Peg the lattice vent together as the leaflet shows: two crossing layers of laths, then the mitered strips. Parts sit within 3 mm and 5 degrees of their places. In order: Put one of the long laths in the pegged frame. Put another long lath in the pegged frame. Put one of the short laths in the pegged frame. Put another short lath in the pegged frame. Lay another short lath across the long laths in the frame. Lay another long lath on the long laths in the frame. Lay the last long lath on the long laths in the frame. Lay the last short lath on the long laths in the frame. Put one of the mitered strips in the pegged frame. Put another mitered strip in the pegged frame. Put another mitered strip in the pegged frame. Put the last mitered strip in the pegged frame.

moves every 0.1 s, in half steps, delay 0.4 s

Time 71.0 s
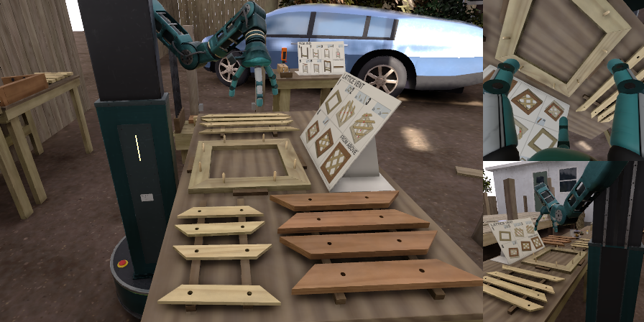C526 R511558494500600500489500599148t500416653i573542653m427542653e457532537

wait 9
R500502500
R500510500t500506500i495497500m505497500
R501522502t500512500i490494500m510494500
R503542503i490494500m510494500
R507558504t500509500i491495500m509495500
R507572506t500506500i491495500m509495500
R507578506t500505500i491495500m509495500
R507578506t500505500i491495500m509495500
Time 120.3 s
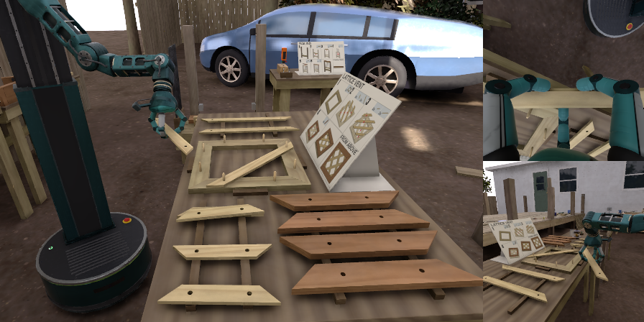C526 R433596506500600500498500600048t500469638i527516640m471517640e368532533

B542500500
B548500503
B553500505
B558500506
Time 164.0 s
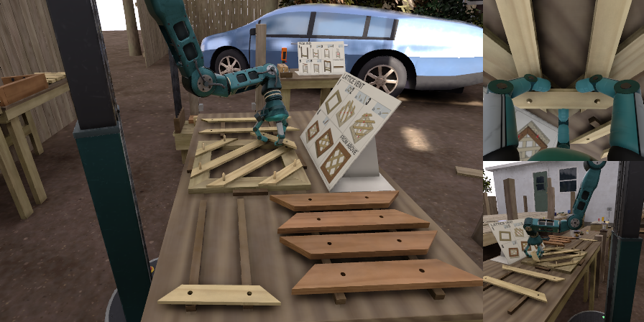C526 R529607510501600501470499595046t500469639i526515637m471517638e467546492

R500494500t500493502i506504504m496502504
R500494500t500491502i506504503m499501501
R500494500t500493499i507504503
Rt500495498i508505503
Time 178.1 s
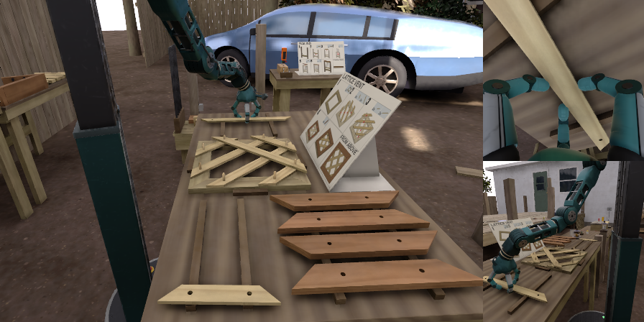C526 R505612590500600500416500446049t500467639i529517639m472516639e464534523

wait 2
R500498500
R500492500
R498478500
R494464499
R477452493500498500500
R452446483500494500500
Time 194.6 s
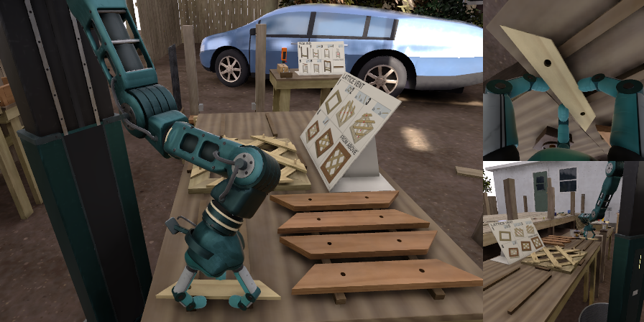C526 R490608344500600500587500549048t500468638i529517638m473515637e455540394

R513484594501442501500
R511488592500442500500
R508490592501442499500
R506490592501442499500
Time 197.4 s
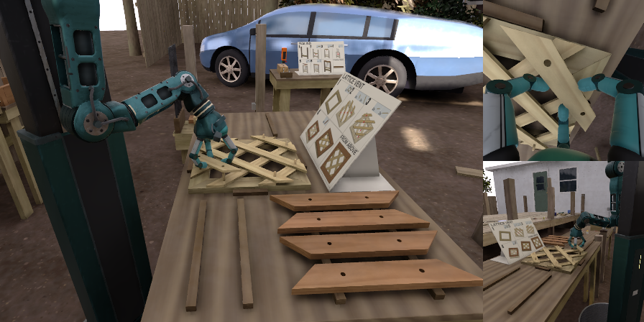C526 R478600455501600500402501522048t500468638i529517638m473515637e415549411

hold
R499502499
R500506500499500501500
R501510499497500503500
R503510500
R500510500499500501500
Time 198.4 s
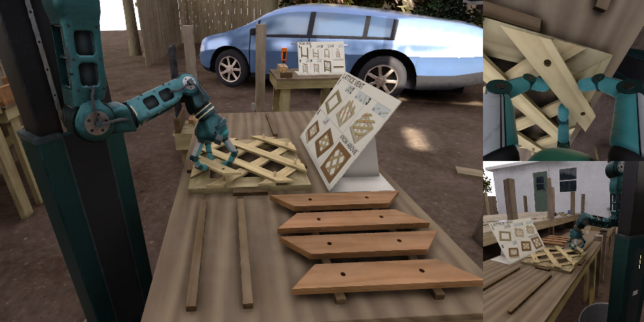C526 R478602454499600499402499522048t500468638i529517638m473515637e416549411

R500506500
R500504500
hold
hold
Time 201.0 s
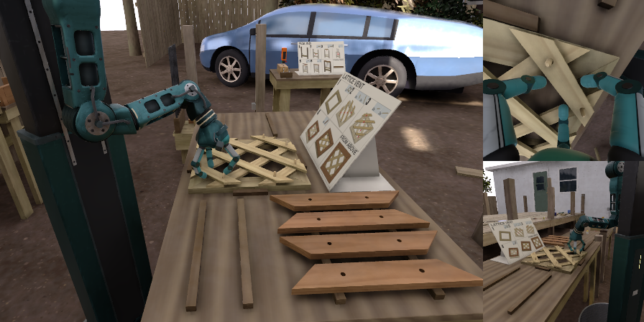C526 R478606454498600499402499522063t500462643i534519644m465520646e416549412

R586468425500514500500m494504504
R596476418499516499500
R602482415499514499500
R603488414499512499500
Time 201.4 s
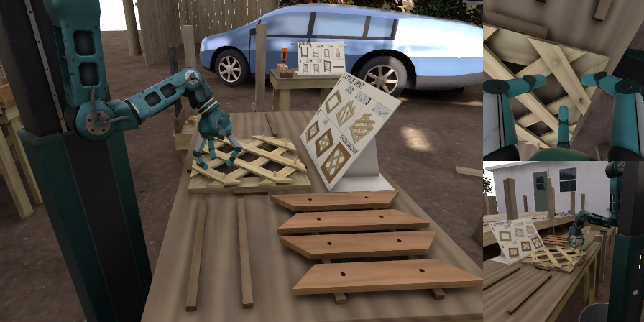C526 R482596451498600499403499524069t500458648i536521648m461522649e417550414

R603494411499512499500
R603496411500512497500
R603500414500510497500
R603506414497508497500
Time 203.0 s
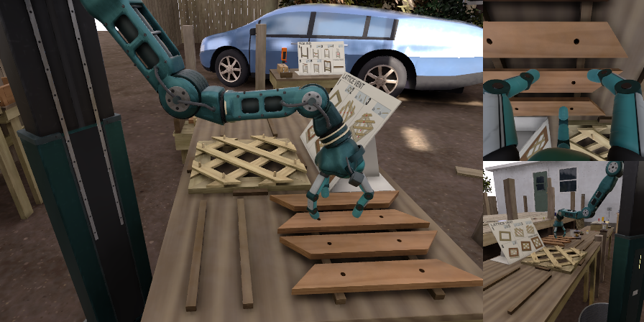C526 R551596393500600501411499546087t500448652i545526652m455526653e470536412

R500510500
R500522500
R500536500
R503542500
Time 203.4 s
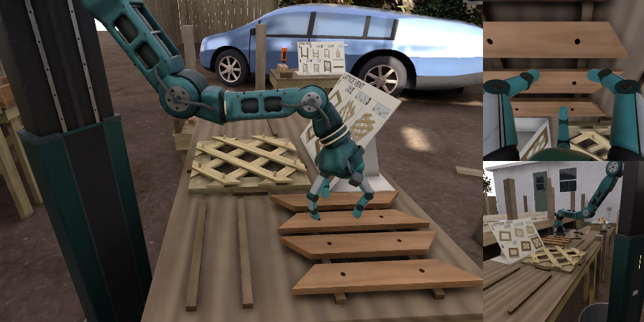C526 R551596393500600500411500546087t500448652i545526652m455526653e470536412

R503534500
R501522501t500503500i497499500m502499500
R500516500i497498500m503498500
R499514501t500508500i490494500m510494499
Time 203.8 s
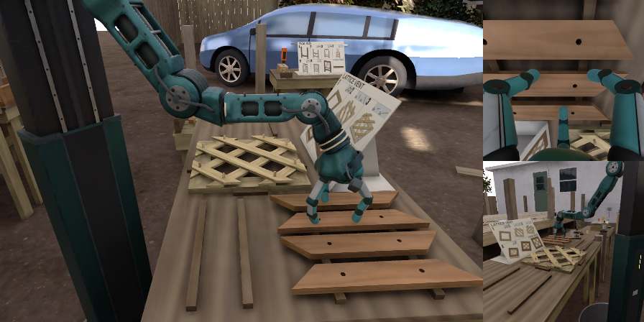C526 R551600393500600500411500546087t500448652i545526652m455526653e471536412

R500510500t500504500i497498500m503498500
R500510500t500505500i496498499m504497499
Rt500505497i501501500m499500500
hold
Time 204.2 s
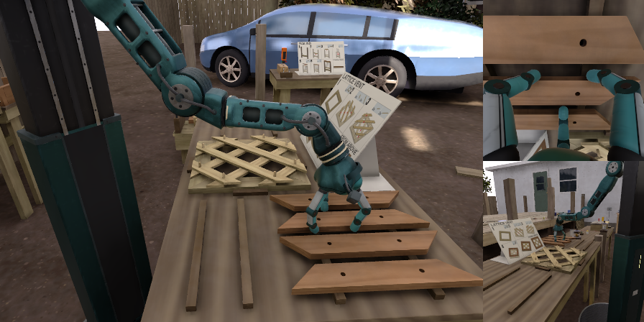C526 R551606393500600500411500546084t500450652i543525652m456525653e472535412

Rt500506494
Rt500506494
Rt500505500i492495498m507496499
Rt500509501i482490496m517490497
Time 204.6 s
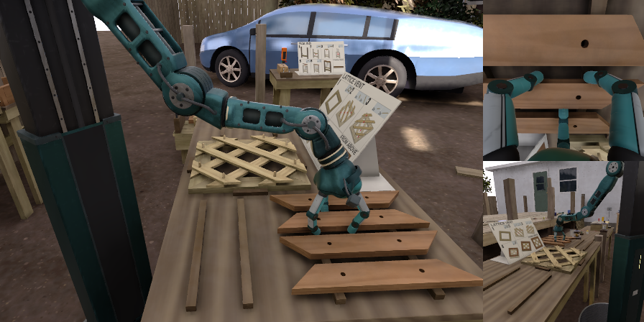C526 R552608393500600500411500546076t500455652i539523652m459524652e473535412

Rt500515500i474485492m527485493
R500498500t500515497i478488493m528484492
R500490500t500513495i483491493m530483491
R497474500t500512495i484491493m528484492
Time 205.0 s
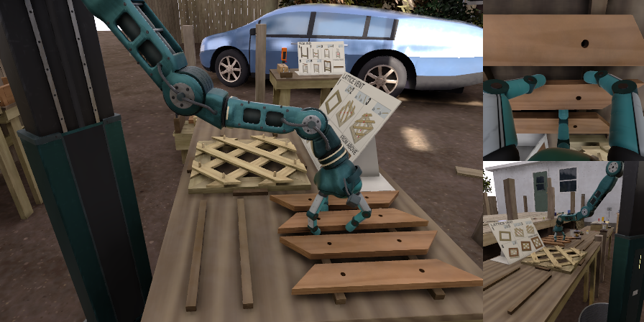C526 R552608393500600500411500546073t500460646i539523652m458525652e473535412

R493458504t500510496
R473448515i486492494
R449444527
R417452544
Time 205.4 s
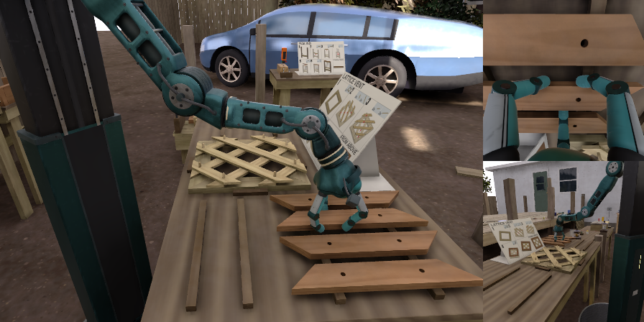C526 R551607393500600500411500546061t500467648i528516649m457525652e472535412

R396460559
R384470568
R384476570
R389482575
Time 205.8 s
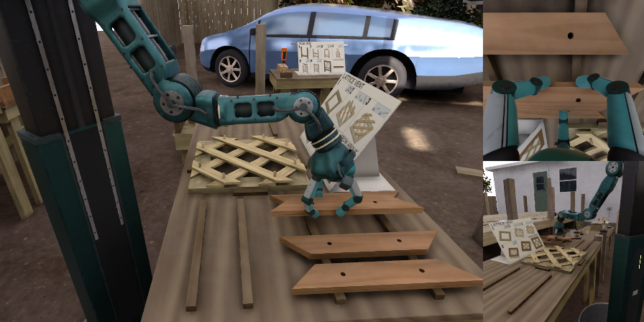C526 R546598396500600500411500546060t500468648i527516649m456525652e465540414

R393486582
R400492592
R408500598
R424510596
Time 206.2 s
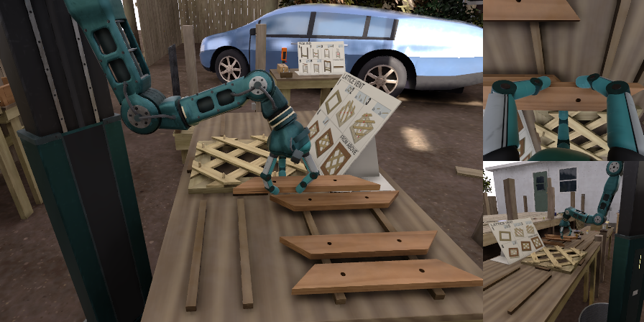C526 R523591409501600500411501546060t500468648i527516649m456525652e443548419

R438518588
R461520563
R480516534
R494510514
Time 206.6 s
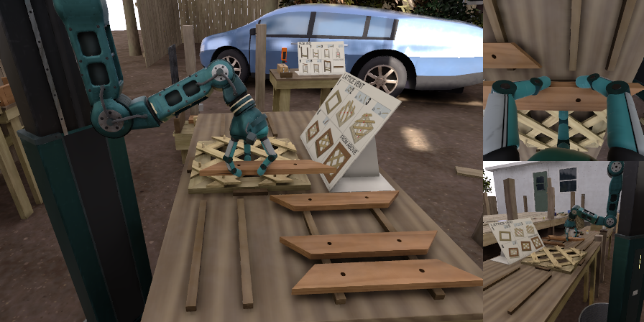C526 R502589427501600499411501546060t500468648i527516649m456525652e425550420

R499506504
R501502501
hold
hold
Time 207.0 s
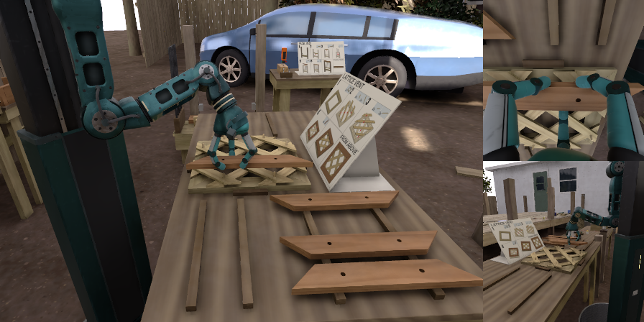C526 R493592440500600499411501546060t500468648i527516649m456525652e421550418

hold
R500502500501500499500
R500508497503500497500
R500514494504500499500
R500518494506500497500
R500516494
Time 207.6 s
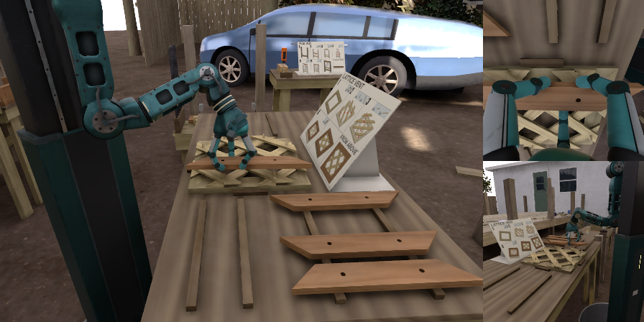C526 R493593441500600500411500546060t500468648i527516649m456525652e421550418

R500514497503500497500
R501512499
R500512500
R500510500
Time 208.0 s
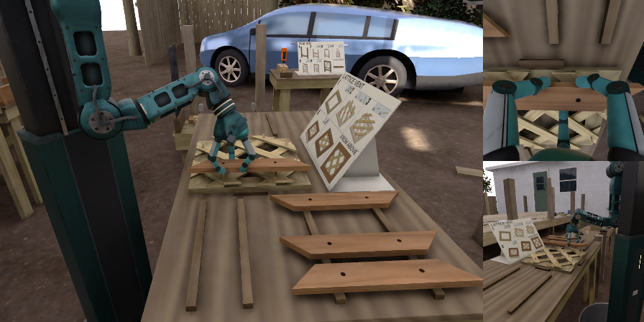C526 R493596440501600503411500546060t500468648i527516649m456525652e419550417

R500508500
R499506499
R500506500
R500504500
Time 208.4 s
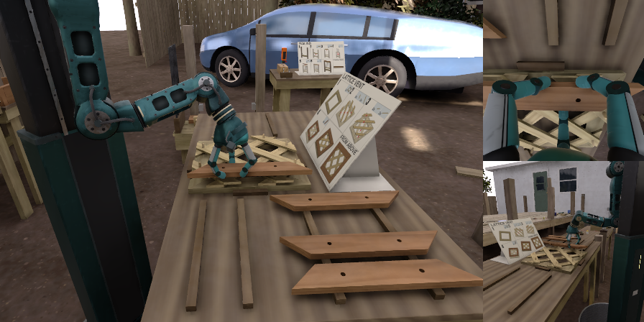C526 R493599440502600504411500546060t500468648i527516649m456525652e418550417

hold
hold
R500504500t500507497i488493495m527485493
R500508500t500506498i490494497m525486495
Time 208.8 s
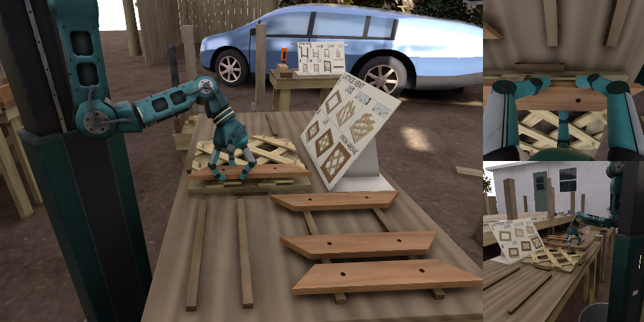C526 R493600440502600504411500546060t500468648i527516649m456525652e417550417

R500510500t500501500i496498499m519489496
R500506500t500489504i508505503m508495499
R500504500t500482505i516509504m501500500
R500504500t500481504i517510503m499500500
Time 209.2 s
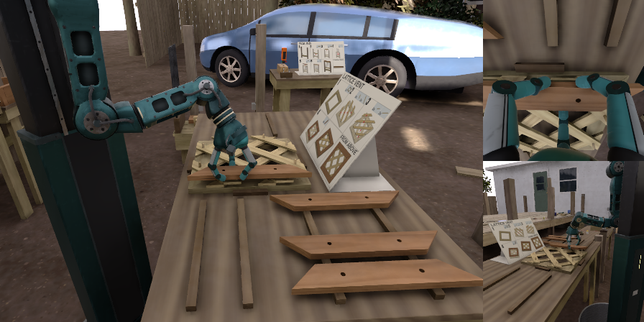C526 R493601440502600504411500546060t500468648i527516649m456525652e417550417

Ri515509502
Rt500496500i506504500
Ri501501500
hold
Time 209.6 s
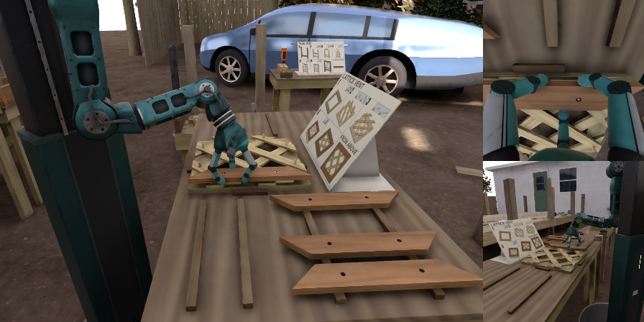C526 R493603440502600504411500546071t500459651i534519651m456525653e417550417

R500498500
R500490500
R503476497
R520454492
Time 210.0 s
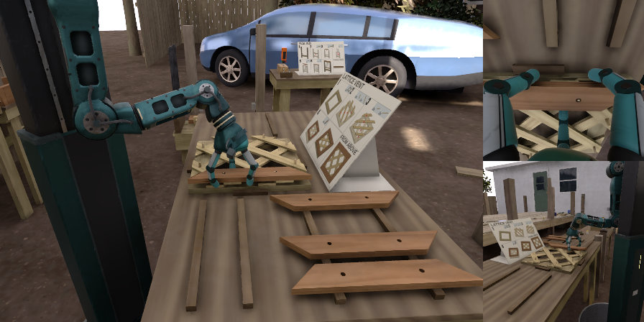C526 R493603440502600504411500546089t500448653i546527653m455526653e417550416

R541436485
R571428476499500501500
R595430466
R610434461497500503500
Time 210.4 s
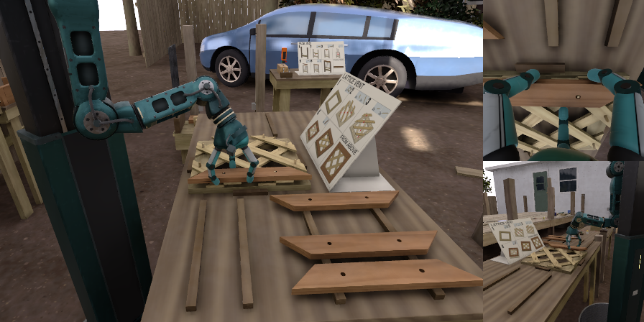C526 R494600439502600504411500546088t500448653i546526653m455526653e417550417

R614438456
R617444457497500500500
R617448457497500500500
R618454455497500500500
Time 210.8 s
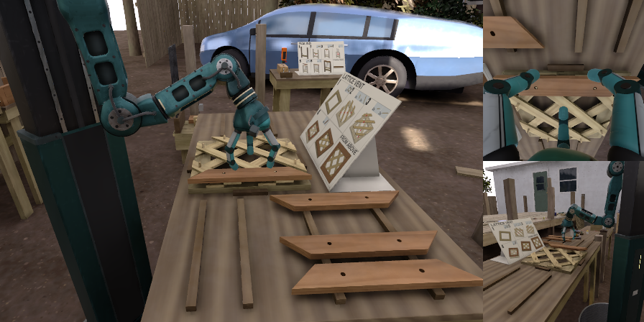C526 R509585434502600504411500546088t500448652i546526653m455526653e430550422

R621460455
R619468457497500500500
R611476459
R584486469
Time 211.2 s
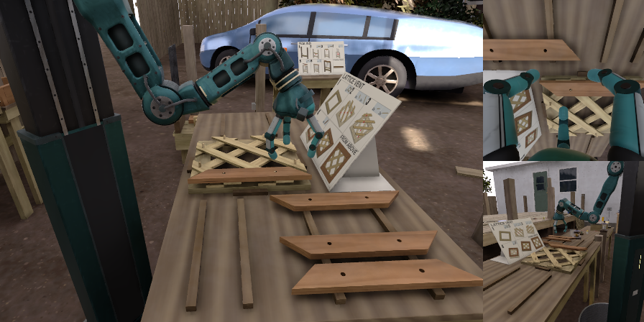C526 R534574425500600502411499546088t500448652i546526653m455526653e455544424

R554494481
R524500493
hold
hold
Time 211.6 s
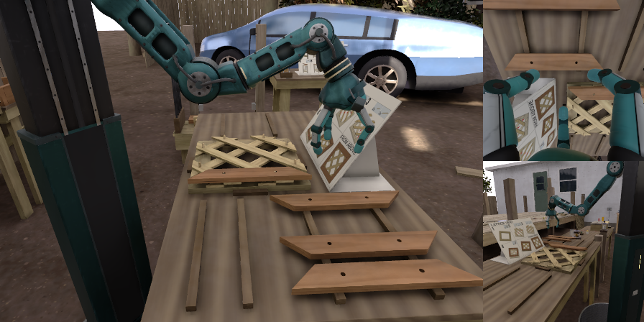C526 R558568416499600501411499546088t500448652i546526653m455526653e478531422

R500500500499500499500
hold
R500502500
R499508501e499510501
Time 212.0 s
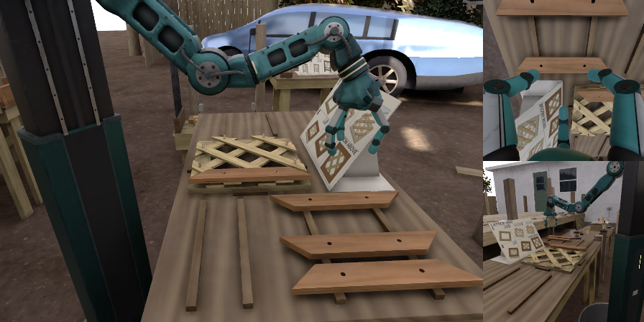C526 R563567414500600501411499546088t500448652i546526653m455526653e483526421

R499522501e500524500
R500538500e500538500
R500550500e499546499
R501556499e497548500
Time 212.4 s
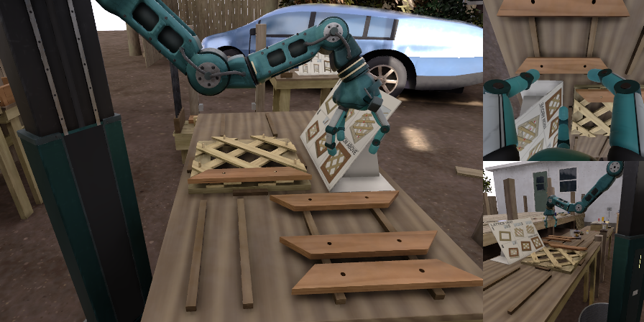C526 R563568414500600500411500546088t500448652i546526653m455526653e483526421

R500554500e497548500
R500546500e500546500
R500542500e500546500
R500544500e500546500
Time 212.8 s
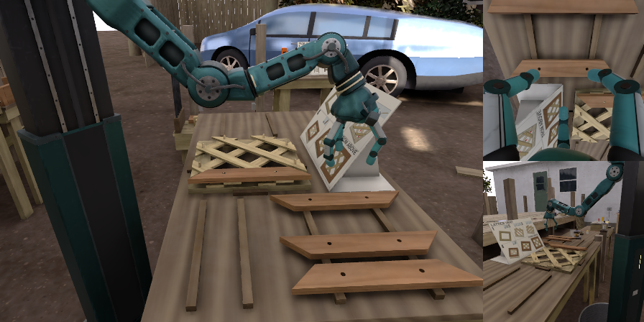C526 R563576415500600500411500546088t500448652i546526653m455526653e483533421

R500546500e500546500
R500538500e500544500
R499524499e503534500
hold
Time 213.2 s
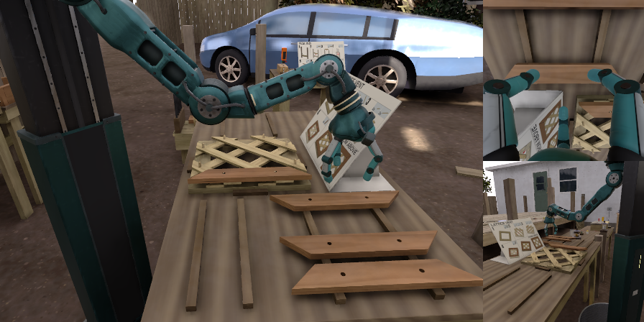C526 R563586414500600500411500546088t500448652i546526653m455526653e483543421

hold
hold
hold
hold
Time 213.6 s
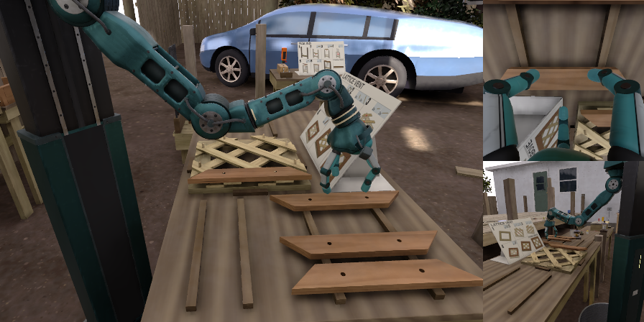C526 R563593414500600500411500546088t500448652i546526653m455526653e483552421

R501508501
R503514500
R501516499
R501514499
R500510500
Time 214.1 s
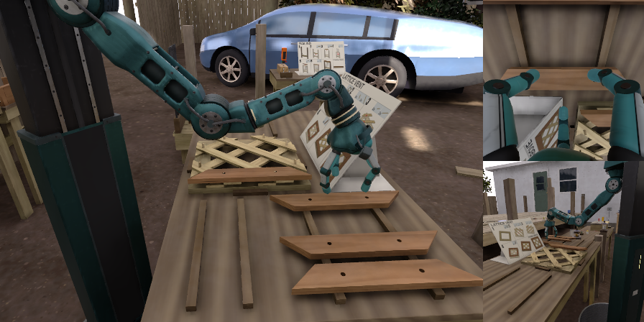C526 R563593414500600500411500546088t500448652i546526653m455526653e483552421

R500504500
R500502500
hold
hold
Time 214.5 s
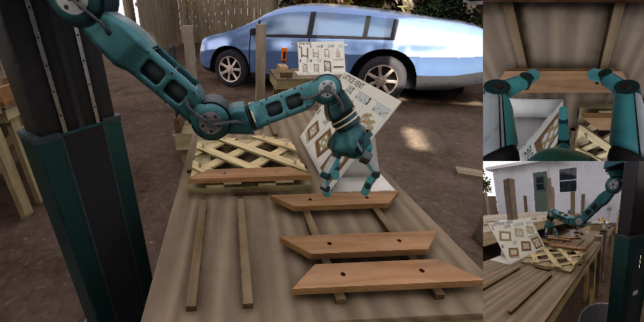C526 R563596414500600500411500546088t500448652i546526653m455526653e483552421

hold
R500510500
R500520500
R499534499
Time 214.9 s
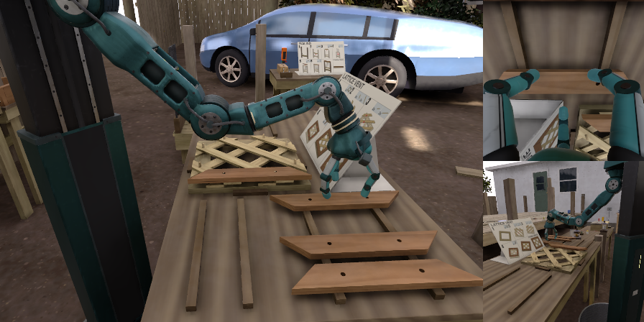C526 R563597414500600500411500546088t500448652i546526653m455526653e483553421

R500540500
R500534500
R500522500t500503500i498499500m502499500
R500514500t500502500i497498500m503498500
R500514500t500508499i490494499m510494499
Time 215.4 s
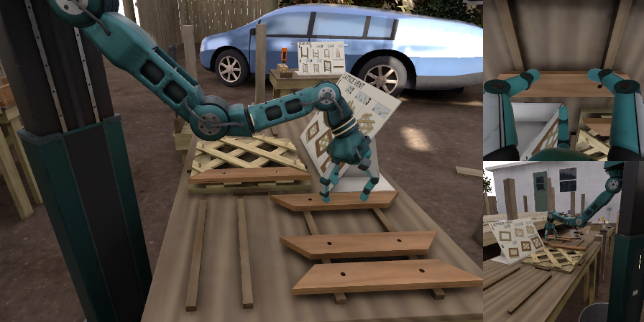C526 R563601414500600500411500546088t500448652i546526653m455526653e482553421

R500512500t500504500i497498500m503498500
R500508500t500505500i496497499m504497499
Rt500505498i501500500m499500500
Rt500505497
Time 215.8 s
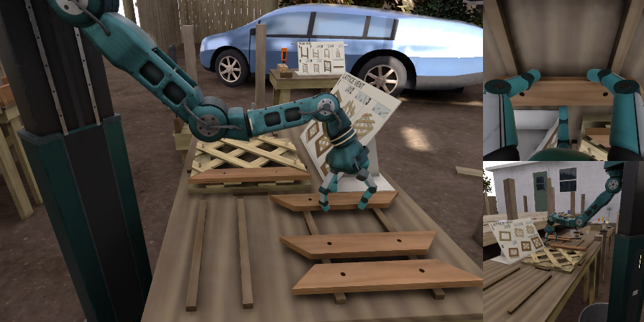C526 R563606414500600500411500546085t500450653i544526653m456525653e482554421

Rt500504496
Rt500504500i495497499m505497499
Rt500510500i486492497m516491497
Rt500516498i477487494m525486494
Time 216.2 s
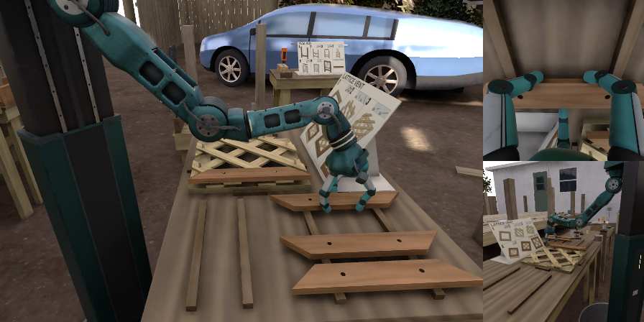C526 R563608414500600500411500546076t500454652i540523652m459524652e482554421

Rt500518496i478487493m527485492
R500496500t500516494i481490494m529483491
R499492499i484491494m528484492
R497476500500502500500i486492495
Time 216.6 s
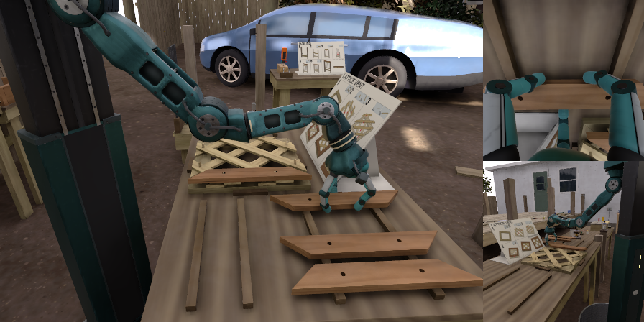C526 R563608414500600500411500546072t500459650i537522652m459524652e481554421

R493458498i488493496
R473440498500504500500
R446432496500508500500
R415432496500514500500
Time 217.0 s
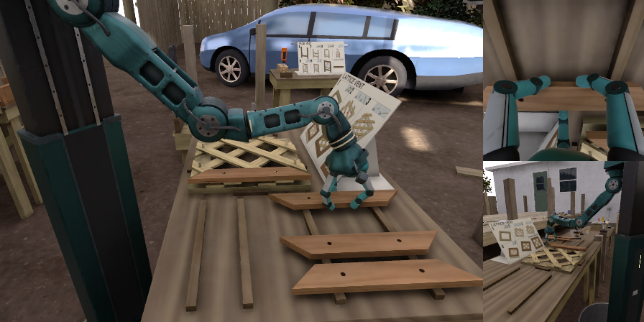C526 R563607414500600500411500546060t500468648i527516649m456525652e481554421

R393438498501516501500
R380452508500514503500
R377466522500512503500
R382484545500506503500
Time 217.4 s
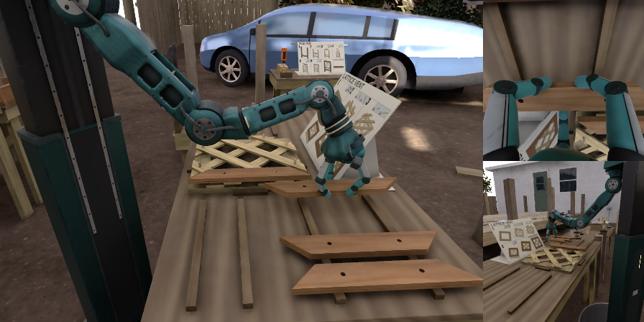C526 R558596414501600500413500549059t500469648i526515649m456526653e478557421

R389498566500500503500
R407510588500494503500
R423518605500492503500
R442522618500490503500
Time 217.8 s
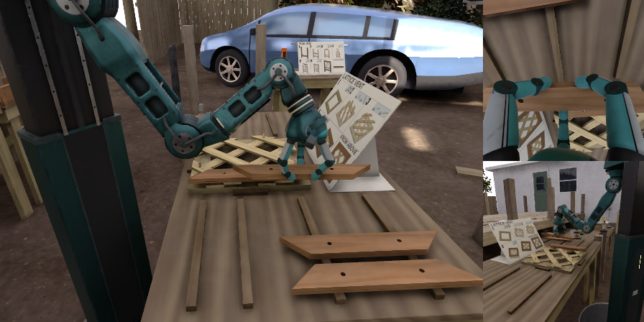C526 R534586415501600500418501557059t500469648i526515649m456526653e465566422

R456520624501490501500
R468518628501492501500
R475514633501494501500
R481510635501494501500
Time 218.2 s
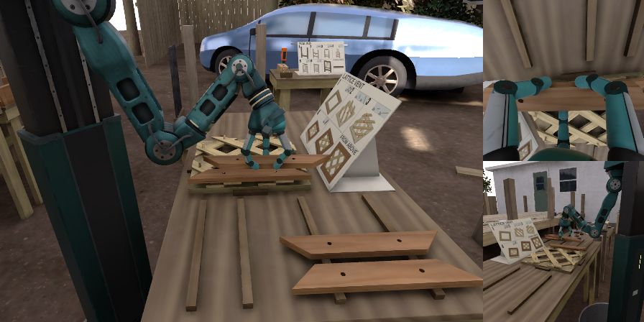C526 R514587432501600500417501555059t500469648i526515649m456526653e450571428

R485508634501494501500
R488506634
R492502633503498500500
R494502634503498500500
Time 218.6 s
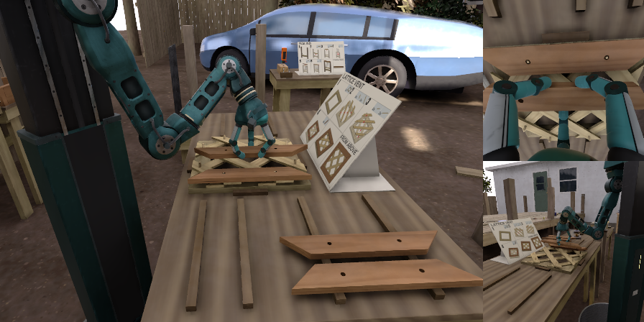C526 R506591458500600499414501550059t500469648i526515649m456526653e447571436

R495502633
R498506622
R498508605
R499508571
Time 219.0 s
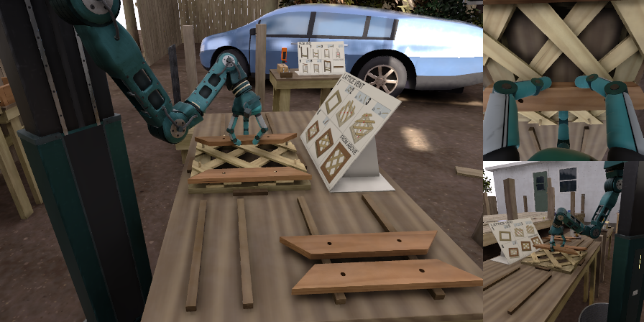C526 R504593486500600499412500548059t500469648i526515649m456526653e450566451

R499506537
R500506511
hold
hold
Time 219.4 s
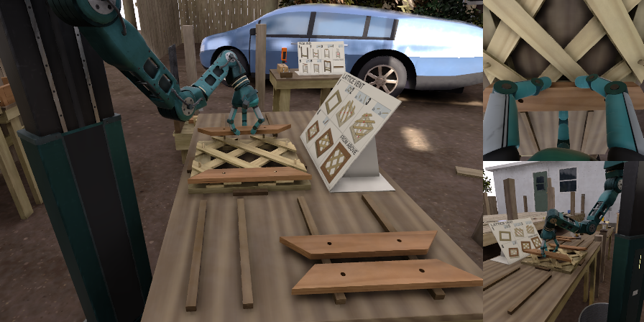C526 R503594511500600499412500548059t500469648i526515649m456526653e453556467

hold
hold
R501502499503498500500
R501504496504498501500
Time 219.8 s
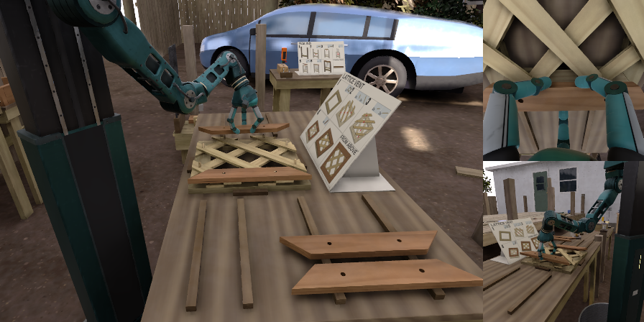C526 R502596516500600500412500548059t500469648i526515649m456526653e454553470

R500508492506498503500
R500510492506498503500
R500512494503498503500
R500510497501498501500
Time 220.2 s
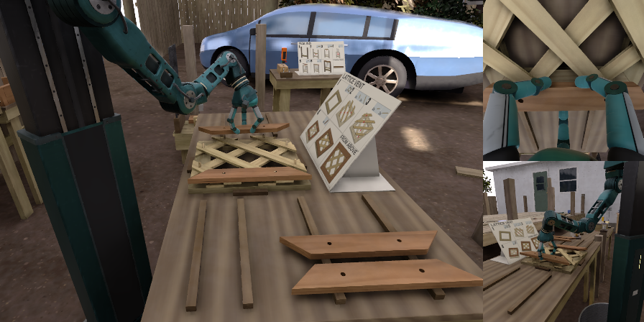C526 R502596517500600501412500547059t500469648i526515649m456526653e454553469

R500510500
R500510500
R499508499
R499508499
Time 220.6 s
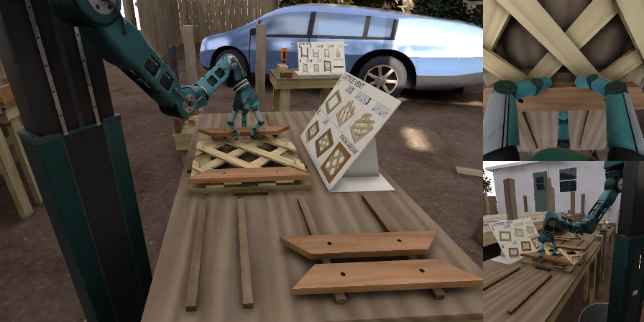C526 R503598515498600504411496546059t500469648i526515649m456526653e454555467

hold
hold
R500498500
hold
